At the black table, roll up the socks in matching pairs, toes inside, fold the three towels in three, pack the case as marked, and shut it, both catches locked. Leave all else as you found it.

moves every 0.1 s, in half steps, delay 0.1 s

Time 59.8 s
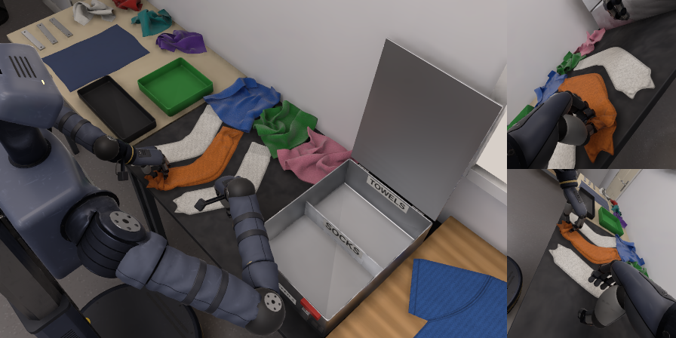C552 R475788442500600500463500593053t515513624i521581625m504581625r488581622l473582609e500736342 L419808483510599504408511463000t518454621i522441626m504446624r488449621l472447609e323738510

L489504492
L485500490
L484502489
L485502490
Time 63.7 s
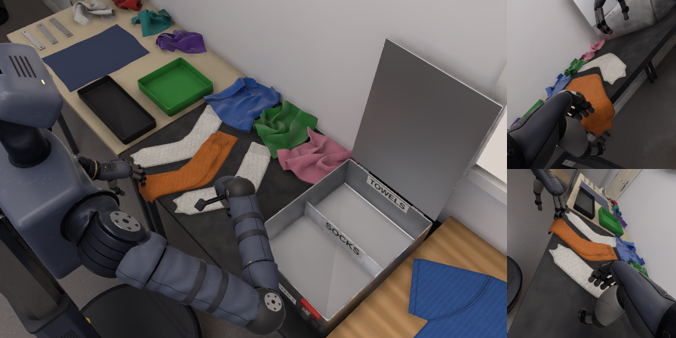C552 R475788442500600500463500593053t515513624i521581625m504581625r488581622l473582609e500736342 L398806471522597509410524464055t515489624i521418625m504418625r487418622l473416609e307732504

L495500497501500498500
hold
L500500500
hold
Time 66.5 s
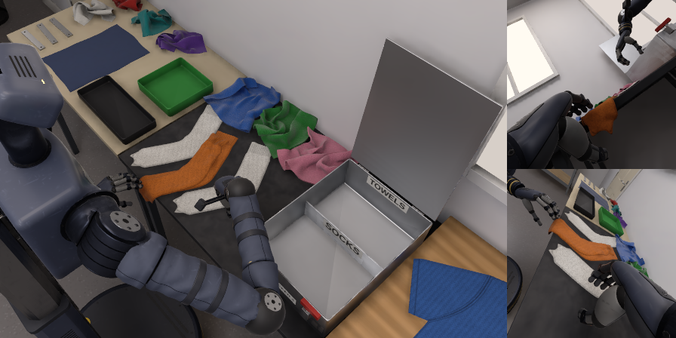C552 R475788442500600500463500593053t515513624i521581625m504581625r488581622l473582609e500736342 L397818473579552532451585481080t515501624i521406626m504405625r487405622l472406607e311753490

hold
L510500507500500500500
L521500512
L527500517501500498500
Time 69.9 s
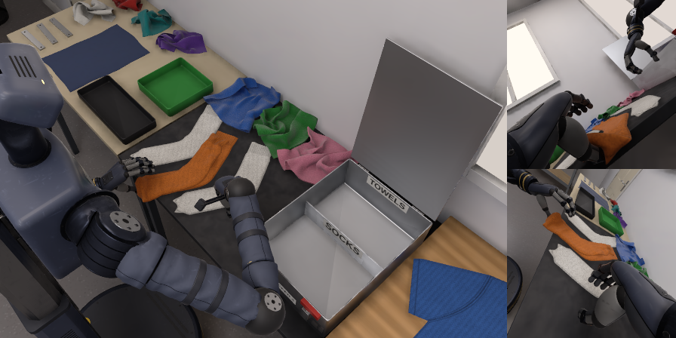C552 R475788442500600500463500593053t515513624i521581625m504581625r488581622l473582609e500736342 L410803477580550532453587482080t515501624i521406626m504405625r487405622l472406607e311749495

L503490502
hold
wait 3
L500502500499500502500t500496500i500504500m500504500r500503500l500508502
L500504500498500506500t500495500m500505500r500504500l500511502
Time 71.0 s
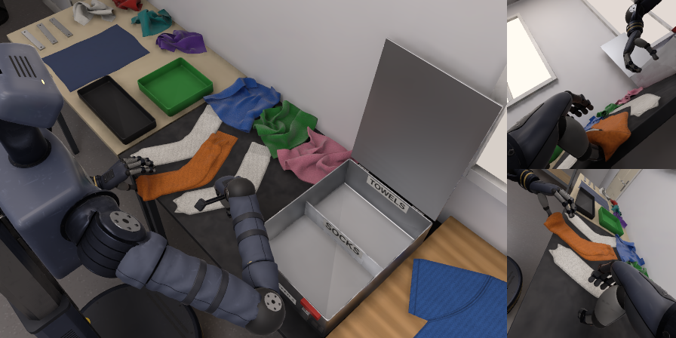C552 R475788442500600500463500593053t515513624i521581625m504581625r488581622l473582609e500736342 L410802477578554531449584480069t515495624i521411626m504411625r487410622l472418609e311747496

L500504500497500508500t500495500i500504500m500505500r500504500l500506500
L500504500497500508500t500495500i500504500m500505500r500505500l500505500
L498504499497500508500t500495500i500505500m500505500r500505500l500505500
L497506500497500508500t500496500i500505500m500505500r500505500l500505500
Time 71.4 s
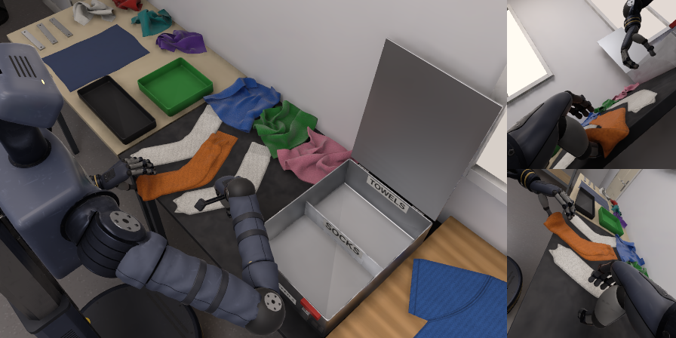C552 R475788442500600500463500593053t515513624i521581625m504581625r488581622l473582609e500736342 L410804477575559530445580478057t515489624i521416625m504418625r487416622l472426609e310746496

L500506500497500508500t500496500i500505500m500505500r500505500l500505500
L500504500496500509500t500496500i500505500m500505500r500505500l500505500
L500504500497500508500t500496500i500505500m500505500r500505500l500505500
L497504500497500508500t500496500i500505500m500505500r500505500l500505500
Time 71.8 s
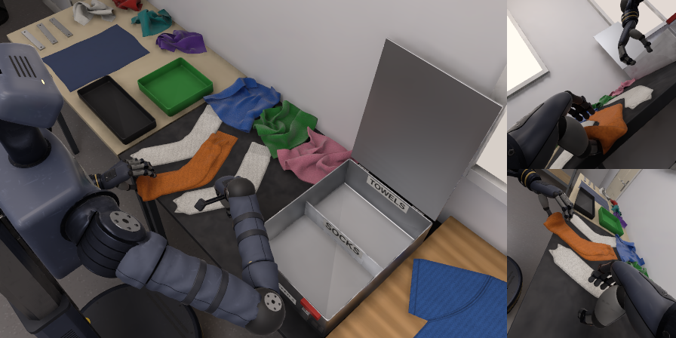C552 R475788442500600500463500593053t515513624i521581625m504581625r488581622l473582609e500736342 L410805477571565528440576476045t515484624i521423626m504424625r487422622l472432609e310745497

L498504499497500508500t500496500i500505500m500505500r500506500l500505500
L498504499497500508500t500495500i500506500m500505500r500506500l500505500
L498504499497500508500t500495500i500506500m500505500r500506500l500505500
L498504499497500508500t500495500i500506500m500505500r500506500l501505500
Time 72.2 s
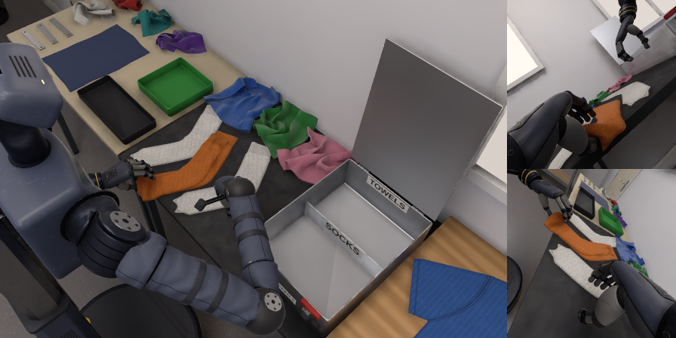C552 R475788442500600500463500593053t515513624i521581625m504581625r488581622l473582609e500736342 L409806477567569527436572475034t515479624i521429626m504431625r487429622l472438609e309744497

L498504499497500508500t500495500i500506500m500505500r500506500l501505500
L498504499497500508500t500495500i500506500m500505500r500506500l500505500
L497504500497500508500t500495500i500506500m500505500r500506500l500505500
L497504500497500508500t500495500i500506500m500505500r500506500l500505500
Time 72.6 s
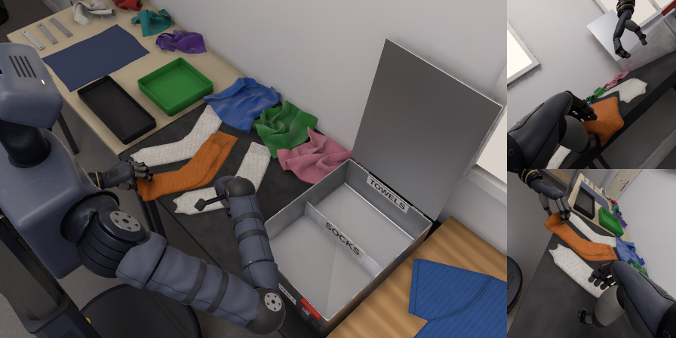C552 R475788442500600500463500593053t515513624i521581625m504581625r488581622l473582609e500736342 L409807477563574525432568473021t515473624i521437626m504437625r487437622l472445609e309743498

L496502499497500508500t500495500i500506500m500505500r500506500l500505500
L497502498497500508500t500495500i500506500m500505500r500506500
L497504498497500508500t500494500i500506500m500506500r500506500
L498504499497500508500t500494500i500507499m500506500r500506499
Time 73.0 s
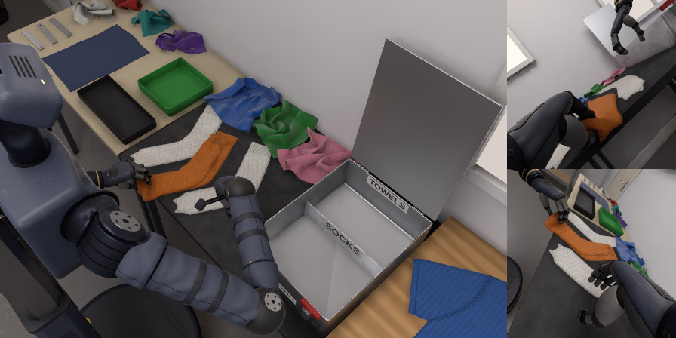C552 R475788442500600500463500593053t515513624i521581625m504581625r488581622l473582609e500736342 L408808477559577524428563471008t515467625i521444626m504444626r487445622l472451609e308742498

L498502499497500508500t500494500i500507499m500506500r500506499
L498502499497500508500t500492499i500506498m500506499e503492509
L497502500t500489497i499507498m500504498r500503500
L497500500499500502500t502475491i499513495m501507496
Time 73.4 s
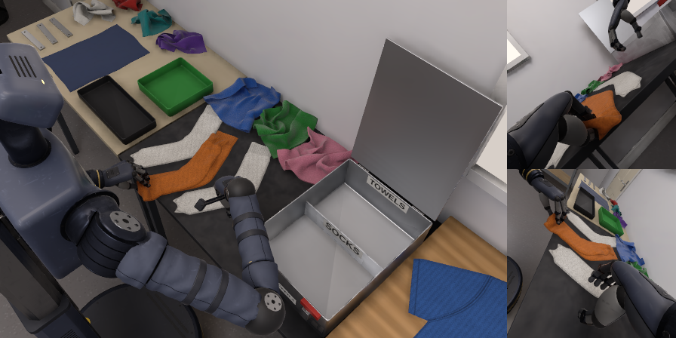C552 R475788442500600500463500593053t515513624i521581625m504581625r488581622l473582609e500736342 L407809476554581522425558470002t515466626i521449626m504449627r487452621l472451609e309741499

L498500499t503465485i498518492m501510495
Lt504463483i497520491m501511495
hold
hold
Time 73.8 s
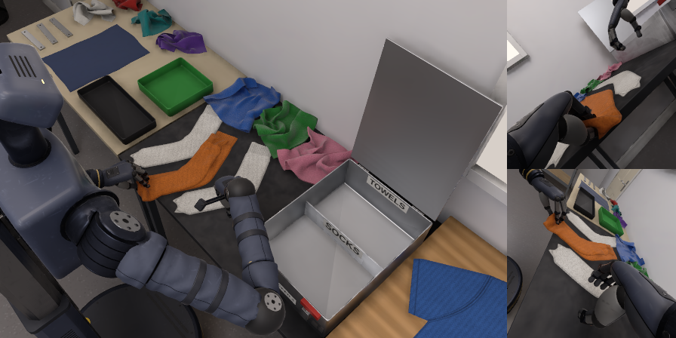C552 R475788442500600500463500593053t515513624i521581625m504581625r488581622l473582609e500736342 L407809476554582521424558470000t516464626i522449626m502450626r487453621l472451609e309740500

Li497521490
Lt503464483
hold
hold
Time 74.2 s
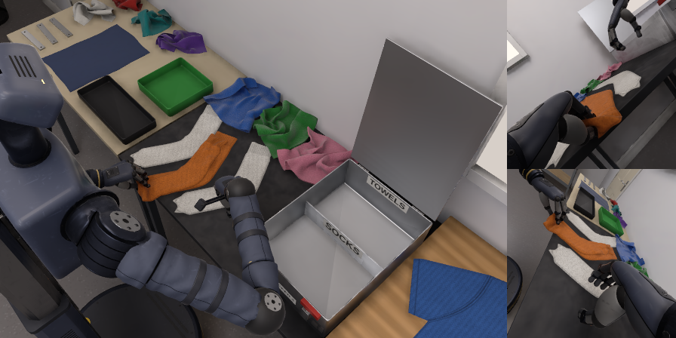C552 R475788442500600500463500593053t515513624i521581625m504581625r488581622l473582609e500736342 L407809476554582521424558470000t516462625i521447626m502452625r487453621l472451609e309740500

L505490503496500512500m503508495
L511480505490500525500
L514474505489500529500
L512474504489500529500
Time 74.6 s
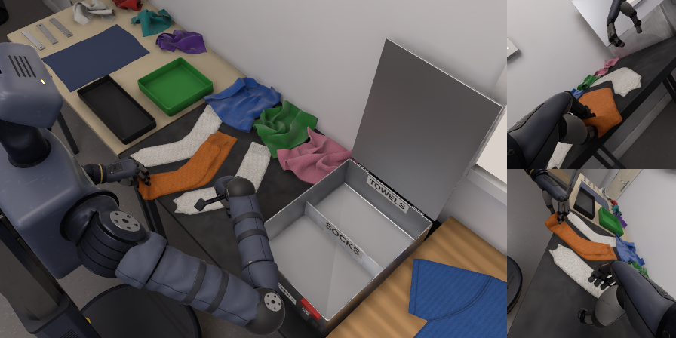C552 R475788442500600500463500593053t515513624i521581625m504581625r488581622l473582609e500736342 L408807477544588518418547467000t516462625i521447626m505451626r487453621l472451609e309738501

L512472504489500529500
L512474504488500528500
L506486502492500519500
L500496500
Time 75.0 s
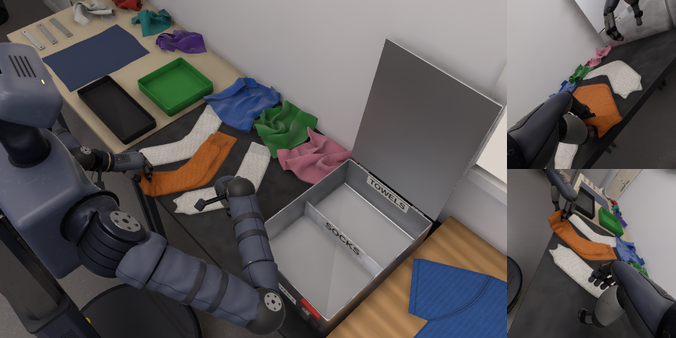C552 R475788442500600500463500593053t515513624i521581625m504581625r488581622l473582609e500736342 L410801477526596510411528464000t516462625i522447626m505451626r487453621l472451609e312735506

L498500499
hold
hold
hold
L508500503495500511500
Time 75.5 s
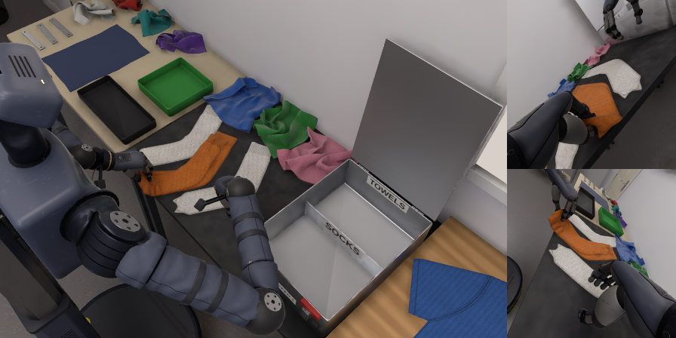C552 R475788442500600500463500593053t515513624i521581625m504581625r488581622l473582609e500736342 L410802477524597510410526464000t516462625i522447626m505451626r487453621l472451609e312734506

L515498506491500523500
L520496506489500526500
L518498505489500526500
L515500506489500529500
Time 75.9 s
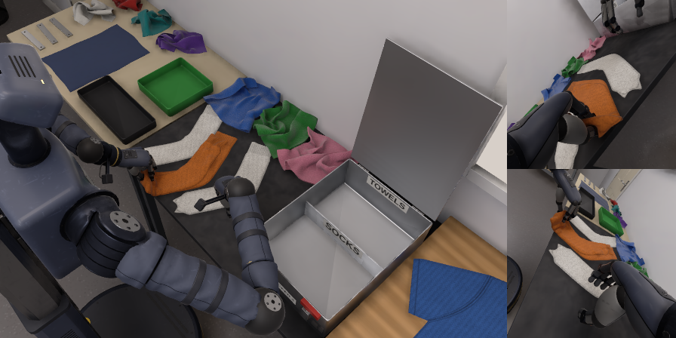C552 R475788442500600500463500593053t515513624i521581625m504581625r488581622l473582609e500736342 L412801478512599505408513463000t516462625i522447626m505451626r487453621l472451609e318735509

L515498506489500529500
L517498507491500528500e553500522
L517500507489500526500
L518504505488500528500
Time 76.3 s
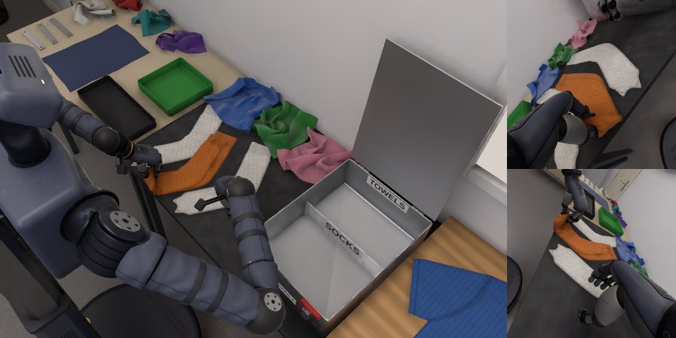C552 R475788442500600500463500593053t515513624i521581625m504581625r488581622l473582609e500736342 L414801479491600497408491463000t516462625i522447626m505451626r487453621l472451609e328736513

L518508505489500529500
L517512507491500528500
L517512507489500526500
L517512507489500526500
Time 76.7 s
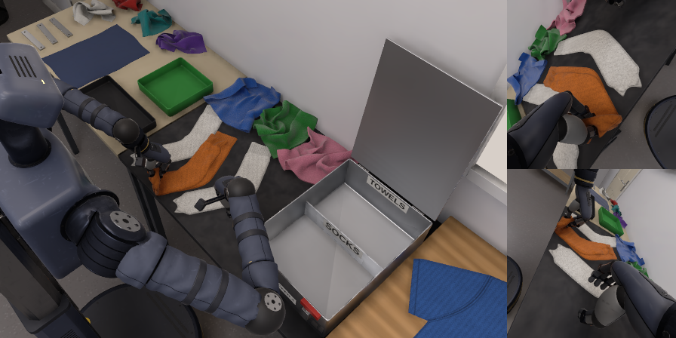C552 R475788442500600500463500593053t515513624i521581625m504581625r488581622l473582609e500736342 L417803480471595489412469465000t517462625i522447626m505451626r487453621l472451609e339737516

L518510505491500528500
L518512505491500528500
L517510504490500525500
L510506502493500517500
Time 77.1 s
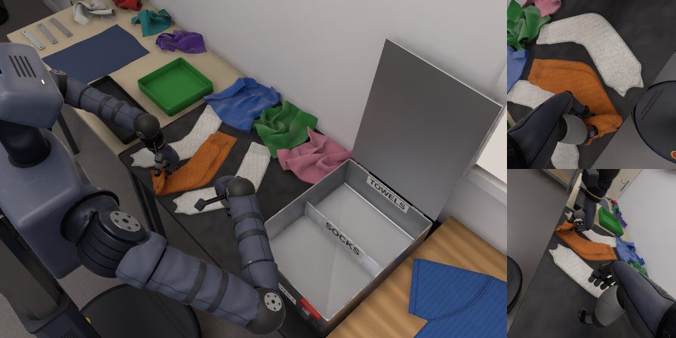C552 R475788442500600500463500593053t515513624i521581625m504581625r488581622l473582609e500736342 L420805481453586481420449468000t517462625i522447626m505451626r487453621l472451609e350739516

L503502502
hold
hold
L507500500497506508500
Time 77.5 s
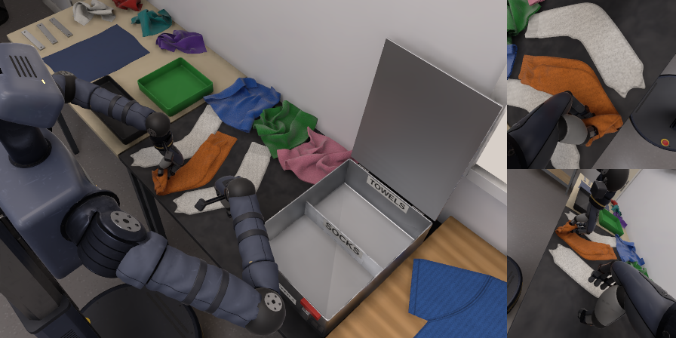C552 R475788442500600500463500593053t515513624i521581625m504581625r488581622l473582609e500736342 L421806482447582479424442470000t517462625i522447626m505451626r487453621l472451609e355740516

L514502500495510518500
L519500501492510521500
L519500501492510521500
L518500503494512523500
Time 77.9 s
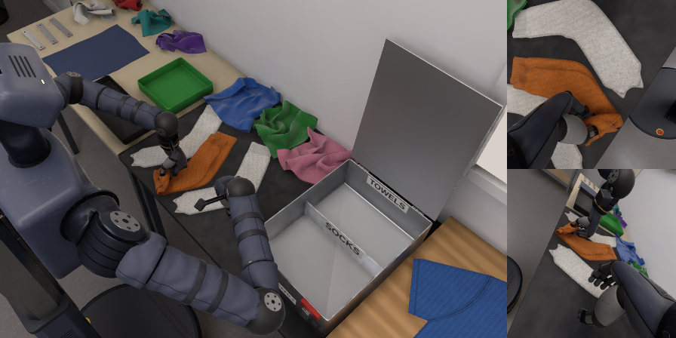C552 R475788442500600500463500593053t515513624i521581625m504581625r488581622l473582609e500736342 L423806482437575479429434476000t517462625i522447626m505451626r487453621l472451609e362740515

L515500503495512521500
L509500501495506514500
hold
hold
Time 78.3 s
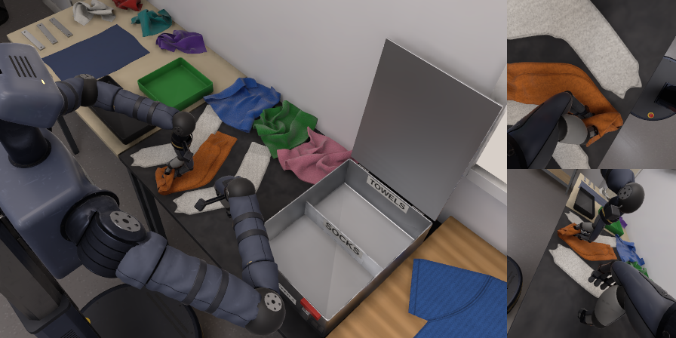C552 R475788442500600500463500593053t515513624i521581625m504581625r488581622l473582609e500736342 L426805482426564480438424484000t517462625i522447626m505451626r487453621l472451609e371740513

hold
hold
L498498499t502466484
L497496498t501476489i498515494m499503497r500495501l499496500
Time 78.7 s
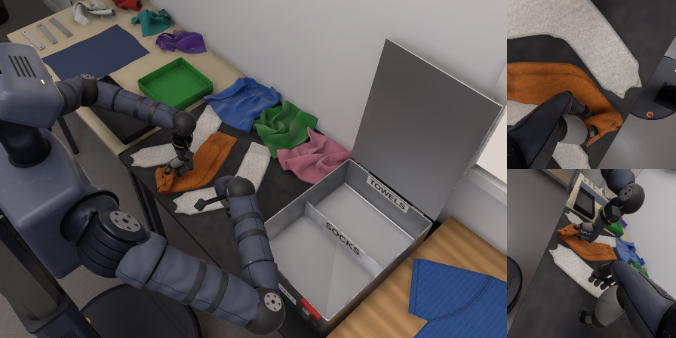C552 R475788442500600500463500593053t515513624i521581625m504581625r488581622l473582609e500736342 L426805482426564480438423484000t517462625i522447626m505451626r487453621l472451609e371740513

L496496499t499494496i499500498m498492499r500488501l499490501
L496496499t499508499i500490499m499491498r500484500l500484500
L496496499t499510500i500488500m500486500r500489500l501486500
L496494499t499511501i500490499m500488501r500493500l501493499
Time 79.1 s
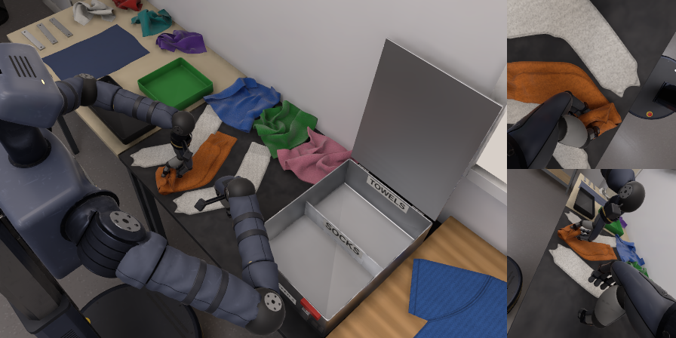C552 R475788442500600500463500593053t515513624i521581625m504581625r488581622l473582609e500736342 L425805482426564480438423484007t516464624i521441626m504443624r487440622l472439610e371740513

Lt500505500i500497499m500494501r500497500l501497500
L498496499t500501500
L498496499i500501500m500501500l500499500
Lm500501500
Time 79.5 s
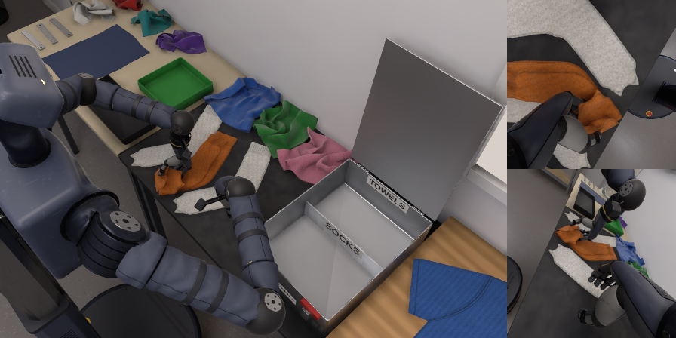C552 R475788442500600500463500593053t515513624i521581625m504581625r488581622l473582609e500736342 L424804482426564480438423484021t515471624i521435625m504435625r487435622l473433610e370740513

hold
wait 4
L498502499504500488500
L496502499507500476500
L494500501508500471500e454492514
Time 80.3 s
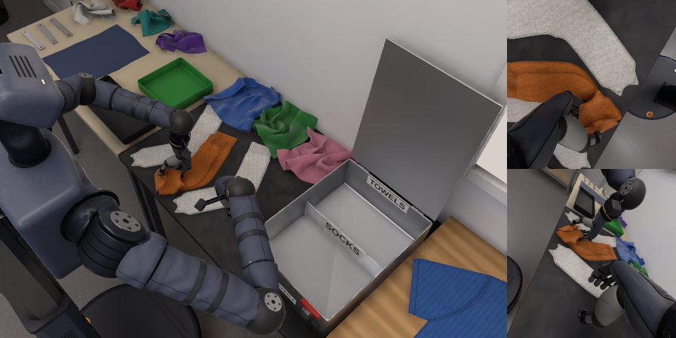C552 R475788442500600500463500593053t515513624i521581625m504581625r488581622l473582609e500736342 L425804482428567481435426483021t515471624i521435625m504436625r487435622l472433609e369740514

L496500499506500470500
L496502499507500473500
L496502499507500473500
L497502500508500471500
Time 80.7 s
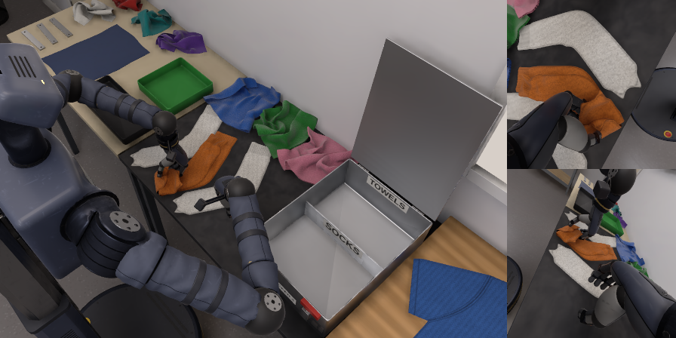C552 R475788442500600500463500593053t515513624i521581625m504581625r488581622l473582609e500736342 L424805482444581485421442479021t515471624i521435625m504436625r487435622l472433609e359739516

L496504499506500470500
L494504498506500470500
L494504498507500469500
L496506499508500467500
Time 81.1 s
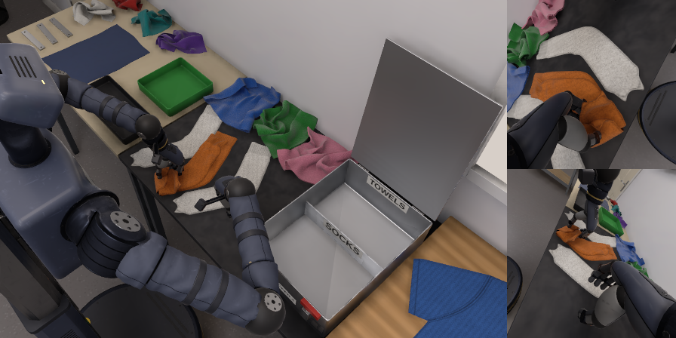C552 R475788442500600500463500593053t515513624i521581625m504581625r488581622l473582609e500736342 L424806482462592490411461477021t515471624i521435625m504436625r487435622l472433609e348739516

L496506499507500469500
L496506499507500469500
L496506499508500467500
L494508498508500467500
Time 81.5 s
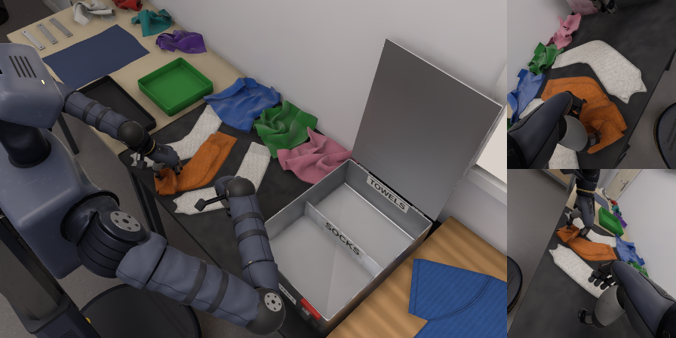C552 R475788442500600500463500593053t515513624i521581625m504581625r488581622l473582609e500736342 L424807482485599496404485475021t515471624i521435625m504436625r487435622l472433609e337739514

L494508498508500471500
L497506498505500482500
hold
hold
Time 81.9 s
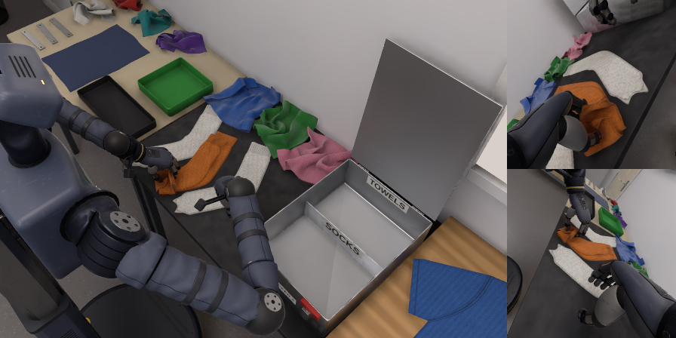C552 R475788442500600500463500593053t515513624i521581625m504581625r488581622l473582609e500736342 L424808482505600502403505475020t515471624i521435625m504436625r487435622l472433609e328740511

hold
hold
L502502501t501510500i500491500m500491500r500491500l500491500
L505502503t501521500i500483500m500486500r501486500l500483500
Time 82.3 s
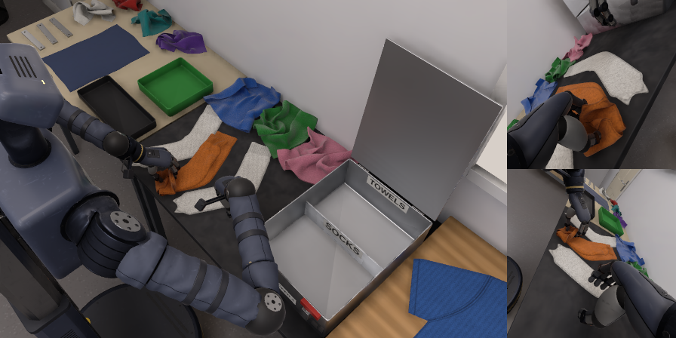C552 R475788442500600500463500593053t515513624i521581625m504581625r488581622l473582609e500736342 L424808482505600502403506475020t515471624i521435625m504436625r487435622l472433609e328740511

L506502502t501532498i500476500m500481500r501480500l500477499
L506502502t501537496i500478500m500478500r500476500l500479496e509498504
L506500502t501530495i500485500m500482500r500484500
L506498502t500508499r500490499
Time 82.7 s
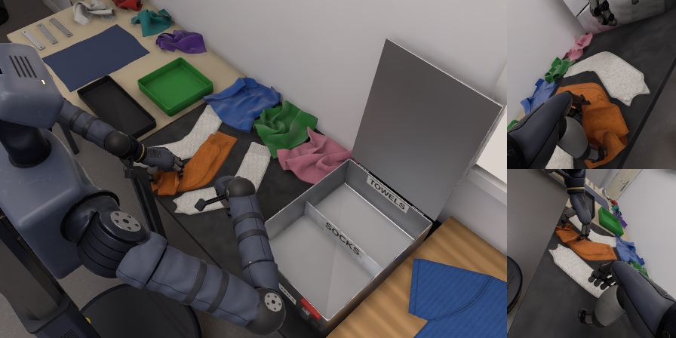C552 R475788442500600500463500593053t515513624i521581625m504581625r488581622l473582609e500736342 L425808482505600502403505475076t516503623i521410625m504414625r488412622l472407608e329740511

L506500502t499492503
L506500502t499488503
L506500502
L506498502
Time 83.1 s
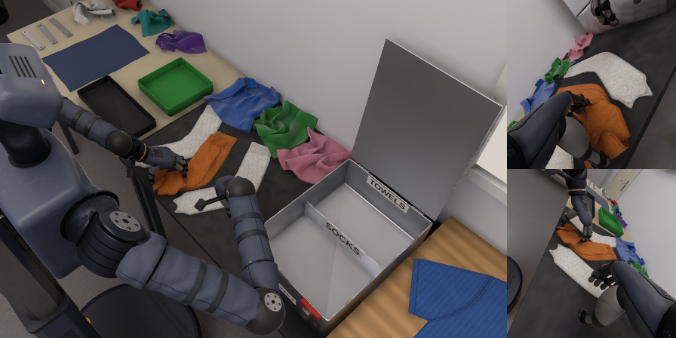C552 R475788442500600500463500593053t515513624i521581625m504581625r488581622l473582609e500736342 L427808483505600502403505475088t515507624i521403625m504404625r488403622l473406607e330741511

L506498502
L506500502
L506500502
L507498500
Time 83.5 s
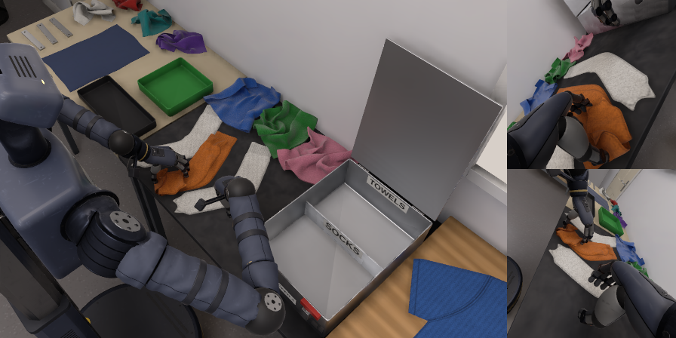C552 R475788442500600500463500593053t515513624i521581625m504581625r488581622l473582609e500736342 L428808483505600502403505475085t515504624i521403625m504404625r488403621l473406607e331741511

L507498500
L506500502
L506500502
L506500502
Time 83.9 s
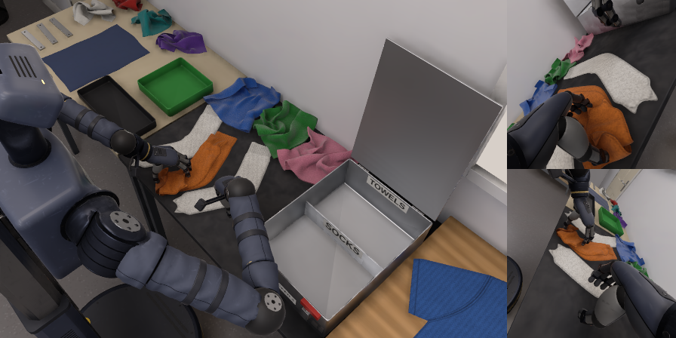C552 R475788442500600500463500593053t515513624i521581625m504581625r488581622l473582609e500736342 L429808483505600502403505475085t515504624i521403625m504404625r488403621l473406607e332741512

L506500502
L506500502
L504500501
L504500501
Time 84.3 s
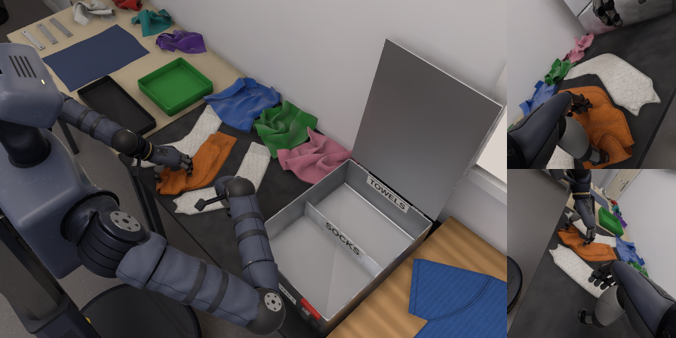C552 R475788442500600500463500593053t515513624i521581625m504581625r488581622l473582609e500736342 L431808484505600502403505475085t515504624i521403625m504404625r488403621l473406607e334742512

L506498502
L506498502
L504500501
hold
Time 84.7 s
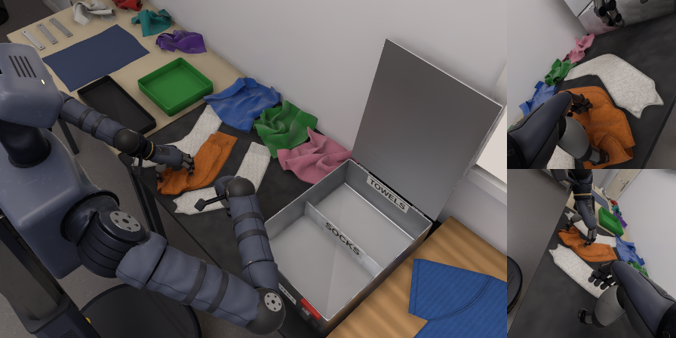C552 R475788442500600500463500593053t515513624i521581625m504581625r488581622l473582609e500736342 L432808484505600502403505475085t515504624i521403625m504404625r488403621l473406607e334742512

hold
hold
L494492498t500489501i500508500m500508500r500509500l500509502
L489484495500500497500t500486501i500512500m500512500r500512500l500513502
L486480495t500487500i500512500m500512500r500512500l499512501
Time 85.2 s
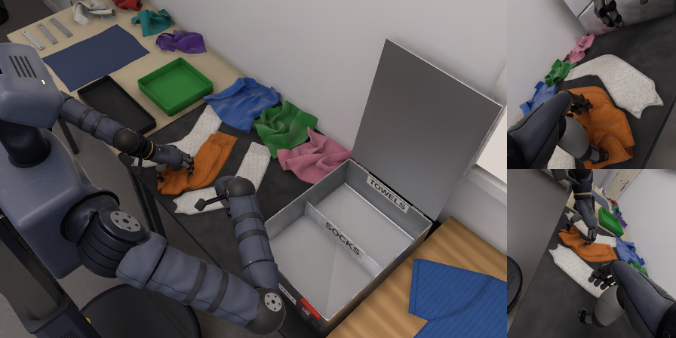C552 R475788442500600500463500593053t515513624i521581625m504581625r488581622l473582609e500736342 L431807484505600502403506475075t515498625i521408625m504408625r488408622l473413610e334742512

L486480495t500490500i500512500m500512500r500512500l499506499
L488478496501500498500t500491500i500512500m500512500r500512500l499507499
L488480496t500490500i500512500m500512500r500512500l500503499
L486486495500500497500t500490500i500505500m500505500r500505500l500504500
